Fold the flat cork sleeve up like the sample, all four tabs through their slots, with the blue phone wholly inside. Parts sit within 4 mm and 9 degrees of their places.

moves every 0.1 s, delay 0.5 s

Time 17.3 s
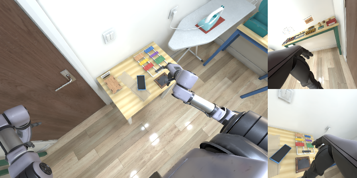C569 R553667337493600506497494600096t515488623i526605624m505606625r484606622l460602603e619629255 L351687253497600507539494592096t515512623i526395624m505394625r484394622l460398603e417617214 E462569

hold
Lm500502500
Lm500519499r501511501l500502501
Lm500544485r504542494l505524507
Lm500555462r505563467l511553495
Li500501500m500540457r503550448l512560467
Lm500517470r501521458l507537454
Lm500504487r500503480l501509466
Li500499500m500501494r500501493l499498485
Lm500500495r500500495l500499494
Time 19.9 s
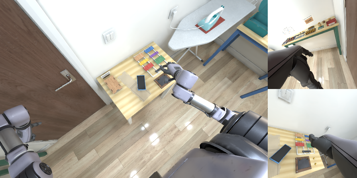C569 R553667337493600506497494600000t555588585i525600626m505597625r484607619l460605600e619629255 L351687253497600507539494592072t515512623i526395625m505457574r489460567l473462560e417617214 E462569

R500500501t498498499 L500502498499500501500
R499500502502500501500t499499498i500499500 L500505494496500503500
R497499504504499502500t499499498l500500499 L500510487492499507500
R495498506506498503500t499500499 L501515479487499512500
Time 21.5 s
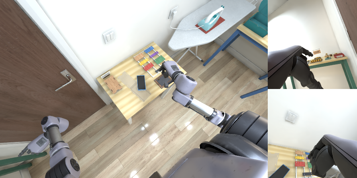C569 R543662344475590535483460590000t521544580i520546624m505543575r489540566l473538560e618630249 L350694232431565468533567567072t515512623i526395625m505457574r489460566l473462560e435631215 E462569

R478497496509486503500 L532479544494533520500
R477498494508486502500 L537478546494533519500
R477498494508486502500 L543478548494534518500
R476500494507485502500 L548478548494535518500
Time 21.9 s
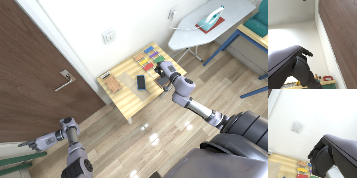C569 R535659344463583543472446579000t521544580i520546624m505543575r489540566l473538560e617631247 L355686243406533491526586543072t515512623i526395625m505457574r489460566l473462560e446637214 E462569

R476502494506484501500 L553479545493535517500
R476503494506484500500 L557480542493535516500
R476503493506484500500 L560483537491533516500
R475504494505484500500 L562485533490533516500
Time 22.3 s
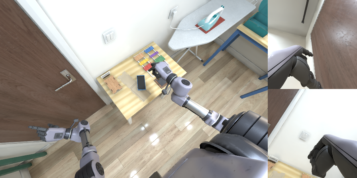C569 R525658342452575545459435565000t521544580i520546624m505543575r489540566l473538560e614634247 L369676264406508534517596524072t515512623i526395625m505457574r489460566l473462560e457642210 E462569

R476505495504484499500 L565488528488532516500
R476506496504484499500 L564491522487530516500
R477507497503484498500 L563495516485528517500
R477507498503484497500 L560499511483526518500
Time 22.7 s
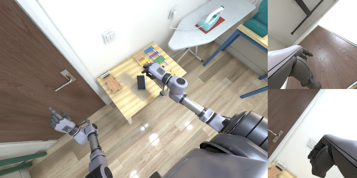C569 R514658339442571540447430547000t521544580i520546624m505543575r489540566l473538560e609637250 L393668284433495574502600509072t515512623i526395625m505457574r489460566l473462560e465645206 E462569

R478507499502483497500 L558504506482523519500
R478507499501483496500 L552509501481520519500
R479506500501484496500 L546513496479517520500
R479505502501484495500 L539516491477515522500
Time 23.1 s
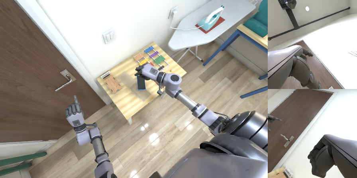C569 R504661336434569530437428529000t521544580i520546624m505543575r489540566l473538560e602641255 L421663296472500596480598494072t515512623i526395625m505457574r489460566l473462560e472648199 E462569

R481504502500485495500 L530519486477511523500
R481502503499484494500 L522522483477508524500
R484501503498485493500 L512522480477503524500
R485499504498485493500 L503521478478500525500
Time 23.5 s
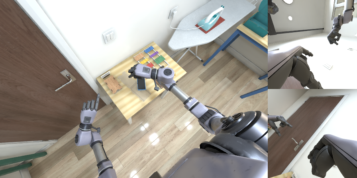C569 R494664335432572516429431510000t521544580i520546624m505543575r489540566l473538560e592643264 L446667298499524597451584479072t515512623i526395625m505457574r489460566l473462560e478649191 E462569

R487499504498487494500 L496517478481498523500
R489498503498489495500 L491513480485497520500
R494498502499492496500 L491508485490497514500
R497498501499495497500 L494504490493497509500
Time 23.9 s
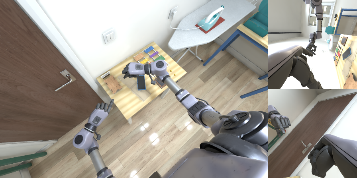C569 R486666335436577501423436494000t521544580i520546624m505543575r489540566l473538560e581643274 L458677291497554584424553463072t515512623i526395625m505457574r489460566l473462560e482650182 E462569

R498499500499497498500 L496501495496498505500
hold
hold
hold
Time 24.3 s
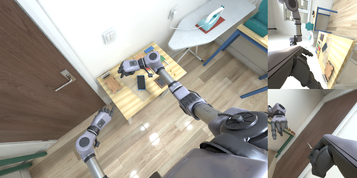C569 R481666336443582488421442481000t521544580i520546624m505543575r489540566l473538560e571641284 L455684282474569567414516451072t515512623i526395625m505457574r489460566l473462560e485650174 E462569

hold
hold
B500498501
B498492503
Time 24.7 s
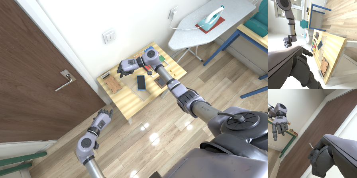C569 R481665336446583485420444479000t521544580i520546624m505543575r489540566l473538560e568640287 L453685280468571563415508448072t515512623i526395625m505457574r489460566l473462560e485650172 E462569

B496483507
R502500501 L502501500 B495473510
B494465514
B492458517
B490450520
B489444522
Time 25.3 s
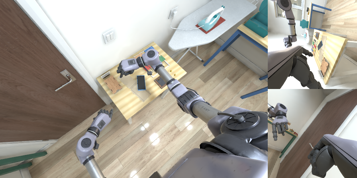C569 R481665336446583485420444479000t521544580i520546624m505543575r489540566l473538560e568640287 L453685280468571563415508448072t515512623i526395625m505457574r489460566l473462560e485650172 E462569

B489439524
B489436525
B488432527
B488430527
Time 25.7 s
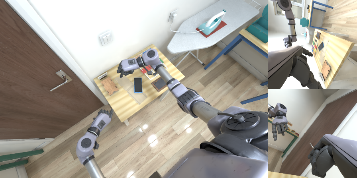C569 R483666339446583485420444478000t521544580i520546624m505543575r489540566l473538560e569641290 L456686283468571563415508448072t515512623i526395625m505457574r489460566l473462560e487651174 E462569

B488430528
B487429528
B487429528
B488433526
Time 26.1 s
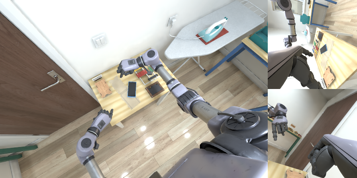C569 R483667339446583486420444479000t521544580i520546624m505543575r489540566l473538560e567642287 L455687283469571564414508449072t515512623i526395625m505457574r489460566l473462560e483652173 E462569

B489437525
B489441524
B490446522
B491453519
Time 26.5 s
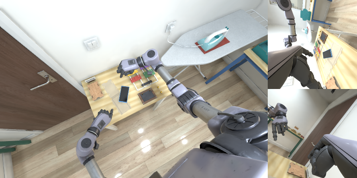C569 R481671339446583485420444478000t521544580i520546624m505543575r489540566l473538560e565645288 L453690283468571563415508448072t515512623i526395625m505457574r489460566l473462560e482655173 E462569

B493459516
B494466513
B495475510
B497484506
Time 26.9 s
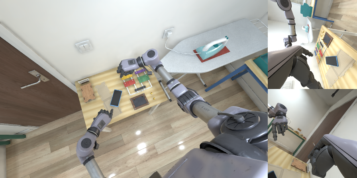C569 R481668336446583485420444478000t521544580i520546624m505543575r489540566l473538560e567642287 L454688280468571563415509447072t515512623i526395625m505457574r489460566l473462560e485652171 E462569

B498493503
hold
hold
hold
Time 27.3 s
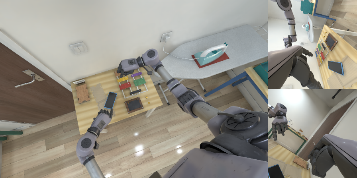C568 R481668340446583485420444478000t521544580i520546624m505543575r489540566l473538560e567642290 L454687283468571563415508447072t515512623i526395625m505457574r489460566l473462560e486652174 E462569

hold
hold
hold
R500503500e500503500 L500503500e500503500
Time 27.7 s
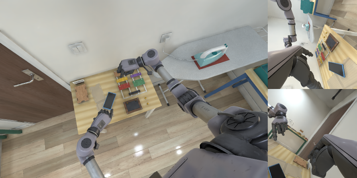C569 R479669339446583485420444479000t521544580i520546624m505543575r489540566l473538560e567643289 L452688282469571563415508448072t515512623i526395625m505457574r489460566l473462560e484653174 E462569

R500509500e500509500 L500509500e500509500
R500517500e500517500 L500517500e500517500
R500523500e499521500 L500523500e500521500
R500527500e499523499 L500527500e500522500
R500525500e499522499 L500525500e500521500
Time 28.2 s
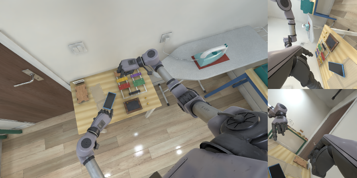C569 R480669339446583485420444479000t521544580i520546624m505543575r489540566l473538560e567643289 L452688282469571563415508448072t515512623i526395625m505457574r489460566l473462560e484653174 E462569

R500523500e500522500 L500522500e500521500
R500521500e500521500 L500521500e500521500
R500520500e500521500 L500520500e500521500
R500520500e500521500 L500520500e500521500
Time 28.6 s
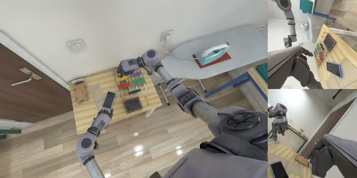C568 R479670338446583485420444478000t521544580i520546624m505543575r489540566l473538560e566644290 L452689282468571563415508448072t515512623i526395625m505457574r489460566l473462560e485653173 E462569

R500520500e500521500 L500520500e500521500
R500520500e500521500 L500521500e500521500
R500517500e501521500 L500518500e500521500
R500510500e502516501 L500510500e500517500
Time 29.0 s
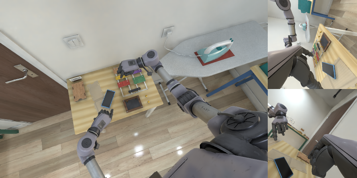C569 R480672338446583485420444478000t521544580i520546624m505543575r489540566l473538560e567644289 L453691281468571563415508448072t515512623i526395625m505457574r489460566l473462560e486654173 E462569

L500503500
hold
hold
hold
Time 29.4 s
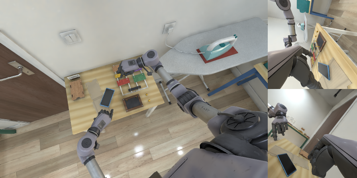C569 R477671338446583486420444479000t521544580i520546624m505543575r489540566l473538560e564643288 L450690282469571564414508449072t515512623i526395625m505457574r489460566l473462560e481653173 E462569

R500501500
E506500
E527498
E558496
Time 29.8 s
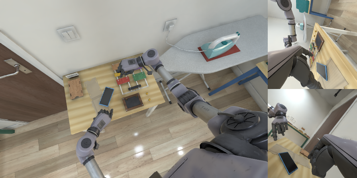C569 R485667335446583485420444478000t521544580i520546624m505543575r489540566l473538560e572641286 L458686279468571563415508448072t515512623i526395625m505457574r489460566l473462560e490651170 E462569

E593494
E621492
E637491
E639491
E625491
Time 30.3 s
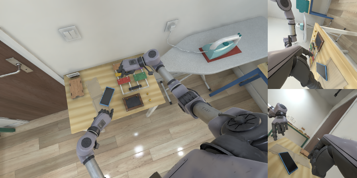C569 R486667335446583486420444479000t521544580i520546624m505543575r489540566l473538560e573641285 L458687279469571564414508449072t515512623i526395625m505457574r489460566l473462560e490651170 E463569

E598493
E562496
hold
hold
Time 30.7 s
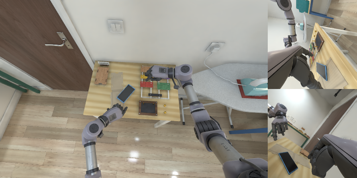C567 R520667338444583508418444511000t521544580i520546624m505543575r489540566l473538560e581641258 L472687297496571571401508486072t515512623i526395625m505457574r489460566l473462560e460651184 E489567

hold
hold
hold
hold
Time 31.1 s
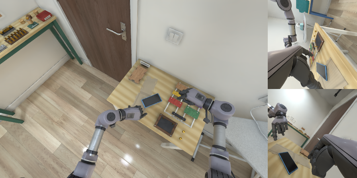C565 R568668312455583533434444550000t521544580i520546624m505543575r489540566l473538560e583642213 L507688299530571564407508535072t515512623i526395625m505457574r489460566l473462560e441652206 E516565

L500506501
L499513502
L499522504
L498529506500499500500
L499530506
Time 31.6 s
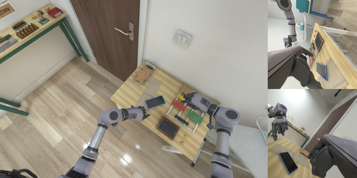C565 R573668307457583537437444554000t521544580i520546624m505543575r489540566l473538560e581642207 L511688298535571562409508542072t515512623i526395625m505457574r489460566l473462560e440652210 E518565

L500527505
L501520503
L501512502
hold
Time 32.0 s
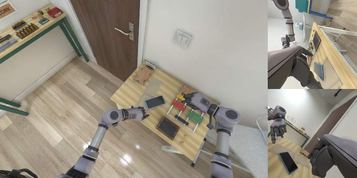C565 R573668307457583537437444554000t521544580i520546624m505543575r489540566l473538560e581642207 L511694299535571561409509542072t515512623i526395625m505457574r489460566l473462560e440653212 E518565

L500501500
hold
hold
L500500500
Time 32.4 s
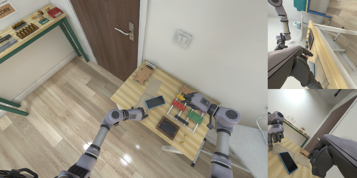C565 R573668307457583537437444554000t521544580i520546624m505543575r489540566l473538560e581642207 L511704301535571562409509541072t515512623i526395625m505457574r489460566l473462560e440653215 E518565

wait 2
L500501500
L500504500501499501500
L499505500
L500506499
L500506500
L500506500
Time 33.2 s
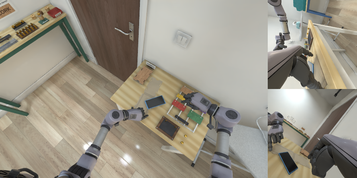C565 R573668307457583537437444554000t521544580i520546624m505543575r489540566l473538560e581642207 L511705301534571562409508541072t515512623i526395625m505457574r489460566l473462560e441653215 E518565

L500504500
L500499500
hold
Lt502500500i500501500
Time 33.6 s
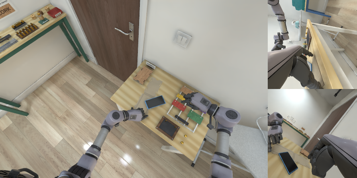C565 R573668307457583537437444554000t521544580i520546624m505543575r489540566l473538560e581642207 L511707301533571563409507540072t515512623i526395625m505457574r489460566l473462560e441653215 E518565

Lt501500500
hold
hold
Lt500493502i499506501
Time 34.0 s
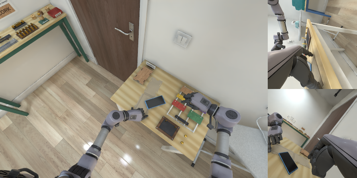C565 R573668307457583537437444554000t521544580i520546624m505543575r489540566l473538560e581642207 L511708301533571563409507540072t514513623i526395624m505457574r489460566l473462560e441653215 E518565

L500500500499501499500t500490501i499509501
Lt500487501i499511501
Lt501490501i500505501
Lt501494501i499506501r500500499l500500499
Lt501491502i499511501m500500497r500500497l500500497
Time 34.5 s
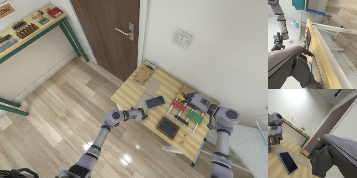C565 R573668307457583537437444554000t521544580i520546624m505543575r489540566l473538560e581642207 L511708301533571563409507540072t515513623i526396625m505457574r489460566l473462560e441653215 E518565

Lt502488501i499514500
Lm500500497r500500497l500500497
L497502498m500500497r500500497l500500498
L495501495500501500500m500500497r500500497l500500498
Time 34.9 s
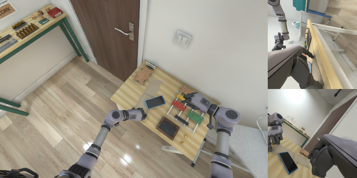C565 R573668307457583537437444554000t521544580i520546624m505543575r489540566l473538560e581642207 L511707301534571562409508541055t514501624i525405626m505457574r489460566l473462560e441653216 E518565

L490501489500502500500m500500497r500500497l500500498
L486501485500503501500t502489501m500500497r500500497l500500498
L483501482500503501500
L483501482500503500500m500500497r500499498l500499498
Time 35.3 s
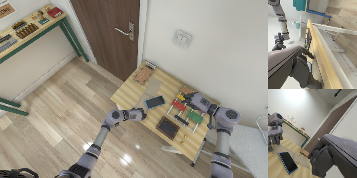C565 R573668307457583537437444554000t521544580i520546624m505543575r489540566l473538560e581642207 L511707301534571562409508541052t514499625i525408626m505456571r489460563l473462556e441653216 E518565

L483501481500503500500
L484501483500503500500
L489501488m500499498r500499498l500499499
L493500493t502489501r500499499
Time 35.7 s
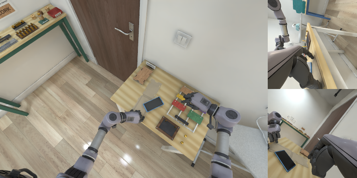C565 R573668307457583537437444554000t521544580i520546624m505543575r489540566l473538560e581642207 L507707297536571561410508543052t514499625i525408626m505456567r489460559l473462554e438653212 E518565

L497500496t502493501i500507501m500500501r500500501l500500501
Lt501501501i500499501m500501507r500501505l500501505
L500501500500501500500t502506500i501494500r500503507l501502506
L500501500t502507499i501493499m500500506r500502507l500501506
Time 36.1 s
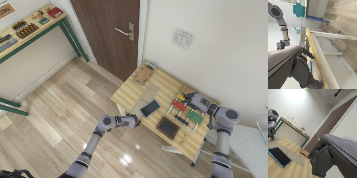C565 R573668307457583537437444554000t521544580i520546624m505543575r489540566l473538560e581642207 L500707290539570560412508547052t513499625i525408626m505456564r488459557l473461552e432652207 E518565

Lt502507499i501493499m500500505r500500505
Li501495499m500500504
Lt502505499i500499500
Li500501500
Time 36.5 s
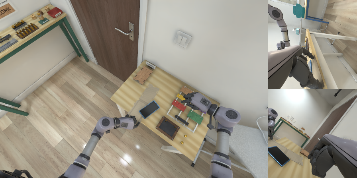C565 R573668307457583537437444554000t521544580i520546624m505543575r489540566l473538560e581642207 L499707288539570560412508547053t514500625i525408626m505457568r489459560l473462555e430651205 E518565

Lt503503499
hold
L499500500t503502499
L499496500
